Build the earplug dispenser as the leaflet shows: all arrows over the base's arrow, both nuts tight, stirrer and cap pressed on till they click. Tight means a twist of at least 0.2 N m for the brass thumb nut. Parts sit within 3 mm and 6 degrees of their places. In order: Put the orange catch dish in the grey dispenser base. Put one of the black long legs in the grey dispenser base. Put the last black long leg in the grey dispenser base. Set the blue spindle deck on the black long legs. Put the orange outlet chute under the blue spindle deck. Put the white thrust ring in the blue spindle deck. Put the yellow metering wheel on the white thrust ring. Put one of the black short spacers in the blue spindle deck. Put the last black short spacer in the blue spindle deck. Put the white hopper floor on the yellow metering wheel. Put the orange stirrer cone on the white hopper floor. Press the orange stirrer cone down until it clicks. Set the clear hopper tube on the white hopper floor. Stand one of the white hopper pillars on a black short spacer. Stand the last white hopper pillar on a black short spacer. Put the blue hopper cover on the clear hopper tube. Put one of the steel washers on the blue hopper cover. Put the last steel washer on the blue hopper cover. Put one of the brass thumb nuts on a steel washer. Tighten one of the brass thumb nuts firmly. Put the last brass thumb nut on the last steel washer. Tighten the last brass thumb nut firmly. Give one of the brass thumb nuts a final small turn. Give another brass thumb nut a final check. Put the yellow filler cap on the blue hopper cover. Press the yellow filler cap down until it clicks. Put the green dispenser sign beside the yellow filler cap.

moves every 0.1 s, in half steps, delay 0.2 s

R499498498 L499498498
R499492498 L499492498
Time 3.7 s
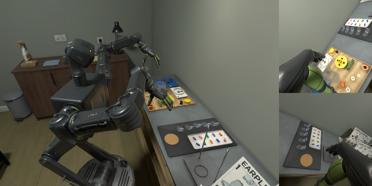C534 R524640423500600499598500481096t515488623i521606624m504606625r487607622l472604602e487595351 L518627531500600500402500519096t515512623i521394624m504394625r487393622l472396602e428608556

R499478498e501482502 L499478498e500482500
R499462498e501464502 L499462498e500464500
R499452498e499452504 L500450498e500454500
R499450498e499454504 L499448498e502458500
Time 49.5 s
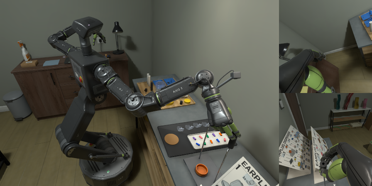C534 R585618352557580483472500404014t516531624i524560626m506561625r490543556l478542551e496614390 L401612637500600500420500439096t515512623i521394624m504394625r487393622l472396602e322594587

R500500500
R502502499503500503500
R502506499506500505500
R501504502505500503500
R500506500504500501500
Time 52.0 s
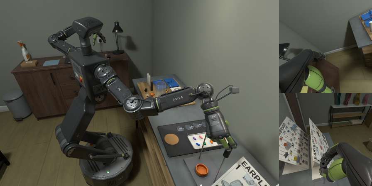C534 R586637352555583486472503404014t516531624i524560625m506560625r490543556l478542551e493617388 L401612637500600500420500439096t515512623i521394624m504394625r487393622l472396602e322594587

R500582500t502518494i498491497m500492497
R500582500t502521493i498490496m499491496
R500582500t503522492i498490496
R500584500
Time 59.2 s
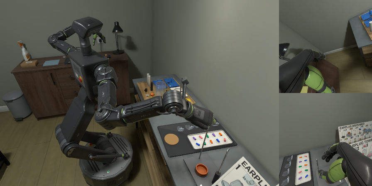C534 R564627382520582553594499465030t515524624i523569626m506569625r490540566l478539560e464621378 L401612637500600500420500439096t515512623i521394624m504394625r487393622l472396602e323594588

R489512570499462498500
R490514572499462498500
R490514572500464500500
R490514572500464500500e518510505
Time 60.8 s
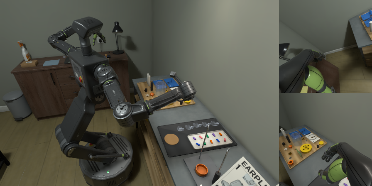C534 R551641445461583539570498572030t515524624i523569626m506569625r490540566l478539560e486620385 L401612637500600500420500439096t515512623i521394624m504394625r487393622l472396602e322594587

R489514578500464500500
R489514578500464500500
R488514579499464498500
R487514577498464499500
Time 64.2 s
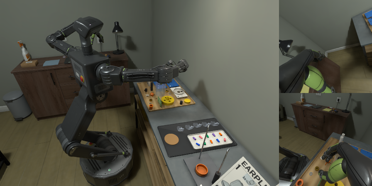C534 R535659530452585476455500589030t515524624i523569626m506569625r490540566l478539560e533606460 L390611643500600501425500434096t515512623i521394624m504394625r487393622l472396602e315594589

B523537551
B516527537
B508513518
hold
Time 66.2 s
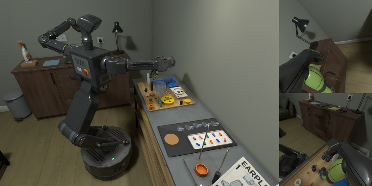C534 R525676568457585469442500581030t515524624i523569626m506569625r490540566l478539560e535615500 L364613659500600500436500423096t515512623i521394624m504394625r487393622l472396602e299594592

hold
hold
hold
R500508498
R500522500500500502500
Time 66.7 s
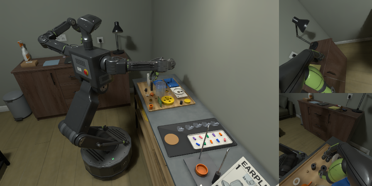C534 R525679568457585469442500581030t515524624i523569626m506569625r490540566l478539560e534616500 L364613659500600500436500423096t515512623i521394624m504394625r487393622l472396602e299594592

R500532500
R500536500
R500530498
R500522498
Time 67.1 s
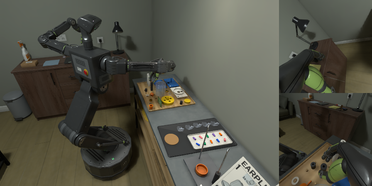C534 R525685569456584469442500581030t515524624i523569626m506569625r490540566l478539560e534619502 L364613659500600500436500423096t515512623i521394624m504394625r487393622l472396602e299594592

hold
hold
hold
hold
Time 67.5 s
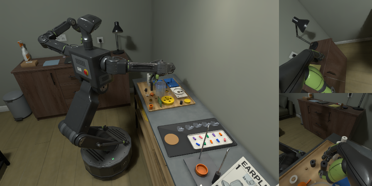C534 R525688569456584469442500581030t515524624i523569626m506569625r490540566l478539560e534621503 L364613659500600500436500423096t515512623i521394624m504394625r487393622l472396602e299594592

Rt500506500i500494500m500495500
hold
Ri500494500m500495500
Rt500505500i500494500m500495500
Rt500504500i500494500m500495500
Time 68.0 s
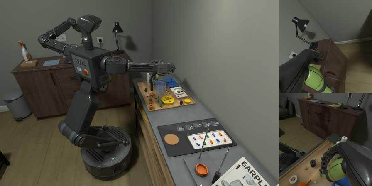C534 R525688569456584469442500581019t515530625i523563626m506565625r490540566l478539560e534621503 L364613659500600500436500423096t515512623i521394624m504394625r487393622l472396602e299594592

Rt500500499i500493500m500497500
R500500498t501506498i500497498m500498498
Rt502516495i499495497m499494497r500500497l501500498
Rt503524492i498492496m499491496
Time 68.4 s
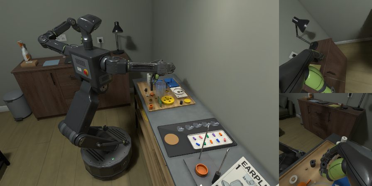C534 R525688569456584469442500581016t515529624i524559626m506562626r490540566l478539560e534621503 L364613659500600500436500423096t515512623i521394624m504394625r487393622l472396602e299594592

Rt502517495i499494498m500493498r500500497l501500497
Rt501515495m500493497r500500497l501500497
Ri499493498m500492497r500500497
Rr500500497l500500498
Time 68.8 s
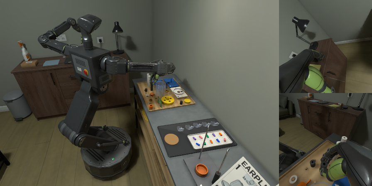C534 R525688569456584469442500581014t515532624i524560625m506562625r490540563l479539557e534621503 L364613659500600500436500423096t515512623i521394624m504394625r487393622l472396602e299594592

Rr500500497l500500498
hold
R500496498r500501497l500501498
R500486496
R500474496
R500460496500504500500r499501499l500501498
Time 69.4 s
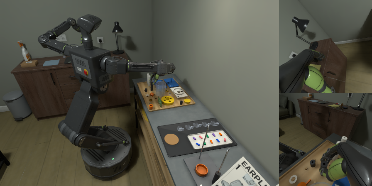C534 R525687569456584469442500581013t515532624i524560625m506562625r490541558l479540553e534621502 L364613659500600500436500423096t515512623i521394624m504394625r487393622l472396602e299594592

R500450494500510500500
R500436494500518500500
R502426492500526500500r500501499l500501499
R505418488500532500500e500460432
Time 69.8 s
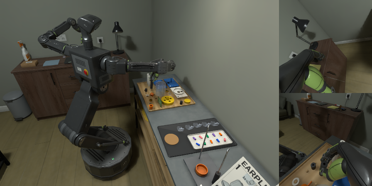C534 R525677568454584472448500585013t515533624i524560625m506562625r490541557l478541551e535616496 L364613659500600500436500423096t515512623i521394624m504394625r487393622l472396602e299594592

R507420478500536500500e494460426
R510428463500538502500
R513442447500538502500
R518454431502536500500
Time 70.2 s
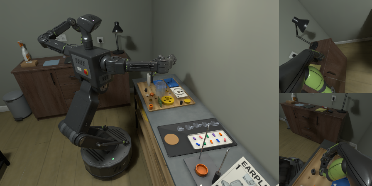C534 R526662565450585483468500595013t515533624i524560625m506562625r490542556l478542551e533609480 L364613659500600500436500423096t515512623i521394624m504394625r487393622l472396602e299594592

R522468417500536500500i498492497m500491496r500501500
R523476409500536502500t501517494i498491497m500490496
R523478407500536502500t501520493i498490496m499489495
R525478407500536500500t501521492m499489495
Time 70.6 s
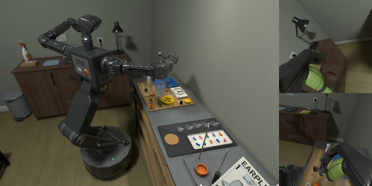C534 R530653551447585498496500600013t515533624i524559625m506562625r490542556l478542551e525610457 L364612658500600500436500423096t515512623i521394624m504394625r487393622l472396602e299594592

R525478407500536500500
R523480407498536500500
R521480409498536500500e428532432
R523478411500536500500e431534444
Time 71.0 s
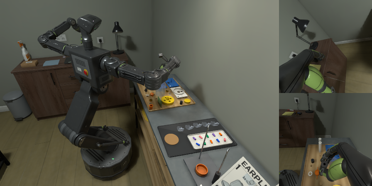C534 R535649531448585513524499597013t515533624i524559625m506562625r490543556l478542551e511615437 L364612658500600500436500423096t515512623i521394624m504394625r487393622l472396602e299594592

R523478409500536502500
R523478411498536502500
R523480411498536500500
R523480411500536500500
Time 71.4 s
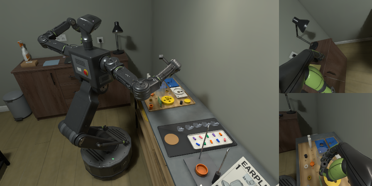C534 R540644509455584528553500585013t515533624i524559625m506562625r490543556l478542551e496621426 L364612658500600500436500423096t515512623i521394624m504394625r487393622l472396602e299594592

R521478413500536500500e443516475
R523478413498536500500
R523478413498536500500
R523480415500536500500
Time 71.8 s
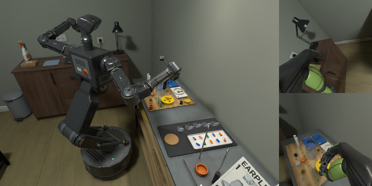C534 R545640492463585539572499570013t515533624i524559625m506562625r490543556l478542551e483624420 L364612658500600500436500423096t515512623i521394624m504394625r487393622l472396602e299594592

R523480415500536500500
R523478415498536500500
R523478415500536500500
R523480415500536500500e472498493
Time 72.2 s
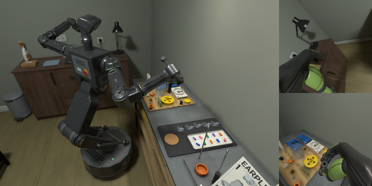C534 R550635473475585547588499548013t515533624i524559625m506562625r490543556l478542551e474623418 L364612658500600500436500423096t515512623i521394624m504394625r487393622l472396602e299594592

R523478415500536500500e478496495
R524478417498536500500e480490495
R524480417498536502500
R525478415500538502500
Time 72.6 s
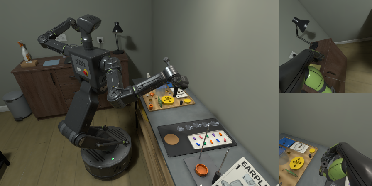C534 R556630452491585552598499519013t515533624i524559625m506562625r490543556l478542551e469621416 L364612658500600500436500423096t515512623i521394624m504394625r487393622l472396602e299594592

R526478417500538500500
R526478419498538498500
R526478417498538500500
R526478417500536500500
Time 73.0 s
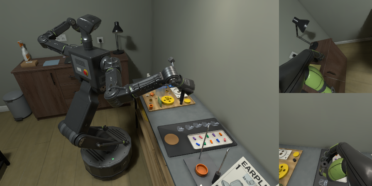C534 R561626435503585553600500494013t515533624i524559625m506562625r490543556l478542551e467617416 L364612658500600500436500423096t515512623i521394624m504394625r487393622l472396602e299594592

R526478417500536500500
R528478416498538500500
R528478416498538500500
R528478416498536500500
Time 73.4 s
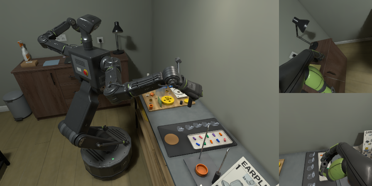C534 R567622416517585550594500467013t515533624i524559625m506562625r490543556l478542551e469611416 L364612658500600500436500423096t515512623i521394624m504394625r487393622l472396602e299594592

R528478418500536498500
R526480425500534498500
R524482433498532500500
R521490443498528500500
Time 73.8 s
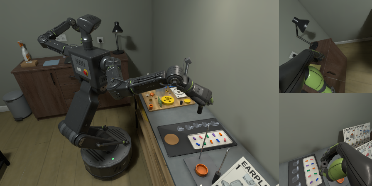C534 R573618398530585544582500443013t515533624i524559625m506562625r490543556l478542551e474606417 L364612658500600500436500423096t515512623i521394624m504394625r487393622l472396602e299594592

R518496457498522500500
R513504473498514500500
R507510486498508500500
R504508496
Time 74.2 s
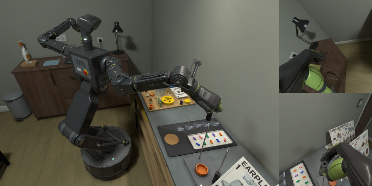C534 R578617385538585537570500429013t515533624i524559625m506562625r490543556l478542551e480602419 L364612658500600500436500423096t515512623i521394624m504394625r487393622l472396602e299594592

hold
hold
hold
hold
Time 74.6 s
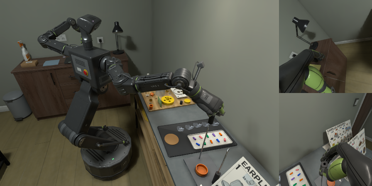C534 R578618384538585536569499428013t515533624i524559625m506562625r490543556l478542551e480603419 L364612658500600500436500423096t515512623i521394624m504394625r487393622l472396602e299594592

hold
R500498506
hold
R498496506
R498496504
hold
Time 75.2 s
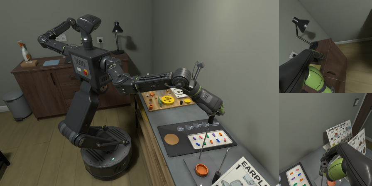C534 R578618384538585536569499428013t515533624i524559625m506562625r490543556l478542551e479603419 L364612658500600500436500423096t515512623i521394624m504394625r487393622l472396602e299594592

hold
R502500504498500502500
R504506504494500506500
R504510506492500508500
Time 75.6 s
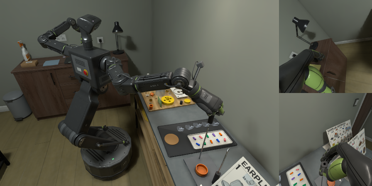C534 R578618384538586535569499427013t515533624i524559625m506562625r490543556l478542551e479603419 L364612658500600500436500423096t515512623i521394624m504394625r487393622l472396602e299594592

R504510506490500509500
R502506504492500506500
R500502502496500504500
R500498502
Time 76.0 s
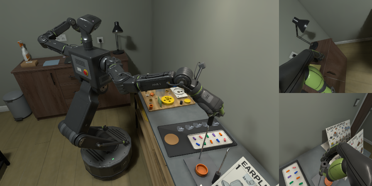C534 R579621385533589530569499428013t515533624i524559625m506562625r490543556l478542551e481602420 L364612658500600500436500423096t515512623i521394624m504394625r487393622l472396602e299594592

hold
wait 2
R500498504
R500500504
R500504504
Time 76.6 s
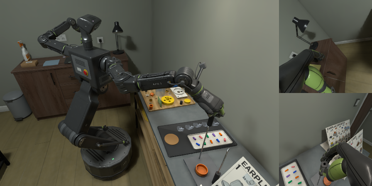C534 R579621385532590530569500428013t515533624i524559625m506562625r490543556l478542551e481601420 L364612658500600500436500423096t515512623i521394624m504394625r487393622l472396602e299594592

R500508504
R500510502
R500508502
R500508502
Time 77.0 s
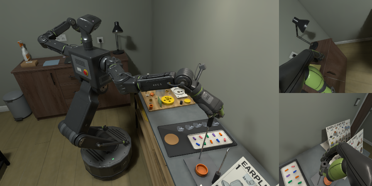C534 R579623385532590530569499428013t515533624i524559625m506562625r490543556l478542551e481602419 L364612658500600500436500423096t515512623i521394624m504394625r487393622l472396602e299594592

R500508504t501520493i497489496m500488494
R500508504
R500506502
Rt500517494i499492497m500491496
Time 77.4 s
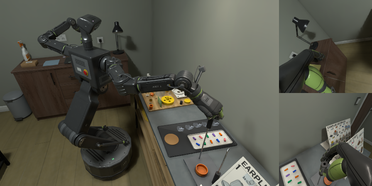C534 R579625385532590530569499428013t515533624i523559625m507562624r490543556l478542551e480604419 L364612658500600500436500423096t515512623i521394624m504394625r487393622l472396602e299594592

Rt500520493i499491497m499490496
Rt500521493i499490497
hold
R502508504i498490496m499489495
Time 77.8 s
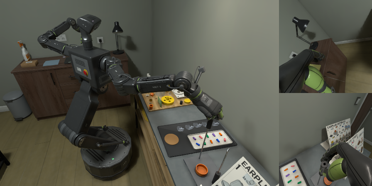C534 R579625385533590530569499427013t515533624i524559625m506562625r490543556l478542551e480604419 L364612658500600500436500423096t515512623i521394624m504394625r487393622l472396602e299594592

R502518504
R500536502
R502552502
R504560502t500514495i499495498m500492497
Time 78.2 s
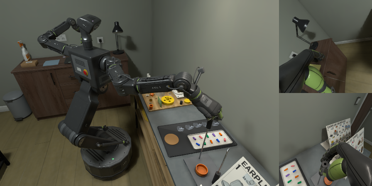C534 R579630385532590530569499427012t514533624i523558625m506562624r490543556l478542551e479606419 L364612658500600500436500423096t515512623i521394624m504394625r487393622l472396602e299594592

R500568502
R498576502
R500580502
R500584502t501516495i499494498e494530498
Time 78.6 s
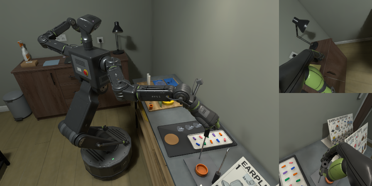C534 R579646385532590530569499428013t514532624i523558625m506562624r490543556l478542551e477613418 L364612658500600500436500423096t515512623i521394624m504394625r487393622l472396602e299594592

R500584500t501518494i499493498m500491497
R500584500t501521493i498492497m500490496
R500582502t501522492i498491497
R498580502
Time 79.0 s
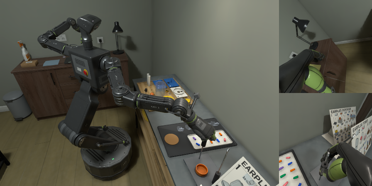C534 R579662385532590530569499428013t515532624i523558625m506561624r490543556l478542551e476621418 L364612658500600500436500423096t515512623i521394624m504394625r487393622l472396602e299594592

R500576500t500515495i499495498m500493497
R500566502t500516495i499494498m500492497
R500554502t501518494i499493498m500491497
R498540502t500516495i499494498m500492497
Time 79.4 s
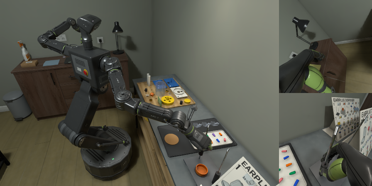C534 R579679385532590530569499428013t515532624i523558625m507562624r490543556l478542551e477629420 L364612658500600500436500423096t515512623i521394624m504394625r487393622l472396602e299594592

R500526502t500515495m499493497
R500514502
hold
hold
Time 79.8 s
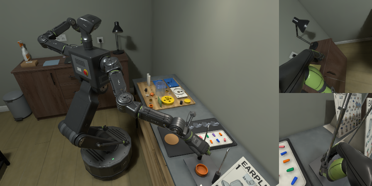C534 R579686385532590530569499428013t514532624i523558625m506562624r490543556l478542551e479632421 L364612658500600500436500423096t515512623i521394624m504394625r487393622l472396602e299594592

hold
Rt500510497i499496499m500495498
Rt500503500i500499500m500498500
Rt500499500i500501500m500501500
Rt500497500i500503500m500503500
Rt500495500i500507500m500506500
Rt500490499i500514499m500512500r500498504l500499501
Rt500492500i500511500m500507501r500499504l501498505
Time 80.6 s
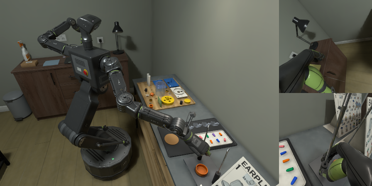C534 R579686385532590530569499428020t514529624i523562625m506565624r490543556l478542551e479632421 L364612658500600500436500423096t515512623i521394624m504394625r487393622l472396602e299594592

Rr500498507l500498504
Rl501498506
Ri501500500r500499505
Rt501500500r500500502l501500504
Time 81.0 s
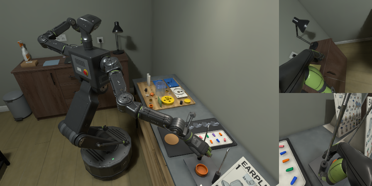C534 R579686385532590530569499428037t514521624i523573625m506572625r490541563l478540555e479632421 L364612658500600500436500423096t515512623i521394624m504394625r487393622l472396602e299594592

Rr500500502l500500502
R498496502
R494490496l500500501
R485482489
R477472479
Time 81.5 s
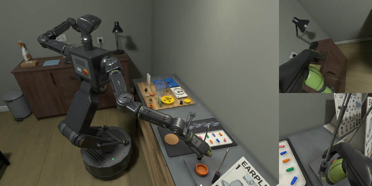C534 R579686385532590530569499428036t515521624i524572625m506572625r490540566l478539559e478632421 L364612658500600500436500423096t515512623i521394624m504394625r487393622l472396602e299594592

R471466476
R471466476
R477472481
R489484491
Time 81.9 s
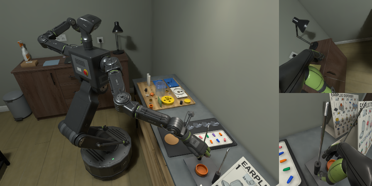C534 R574680380532590530569499428036t515521624i524572625m506572625r490540566l478539560e474630419 L364612658500600500436500423096t515512623i521394624m504394625r487393622l472396602e299594592

hold
R500498502
hold
R496498504t500493500i500507500m500508500
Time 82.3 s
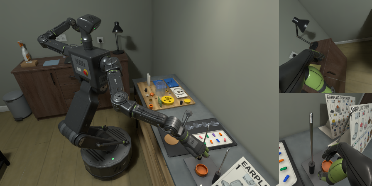C534 R571677378532590530569499428036t515521624i524572625m506572625r490540566l478539560e473629419 L364612658500600500436500423096t515512623i521394624m504394625r487393622l472396602e299594592

R484498509500498500500t500481500i500519500m500520500
R471498514498496500500t500470500i500529500m500530500
R459496524496494500500t500473499i499524500m500527500
R452496539496490502500m500516499
